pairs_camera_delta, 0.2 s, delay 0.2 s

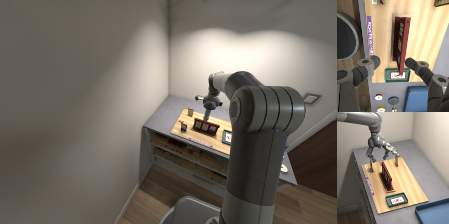R 273 27 796, 4 69 72, 42 -67 61, 49, tips 0 -37 176, 30 119 162, 0 35 178, -30 121 160. Camera 783, 0 -75 -67

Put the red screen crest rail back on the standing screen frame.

position x=-6 y=+0 z=-19 rotation rx=-0.6 ry=+0.0 rz=+0.1 grip=+1 thumb thumb_x=+0 thumb_y=+0 thumb_z=+0 index index_x=+0 index_y=+6 index_z=-4 middle middle_x=+0 middle_y=+0 middle_z=-1 ring ring_x=+0 ring_y=+4 ring_z=-4
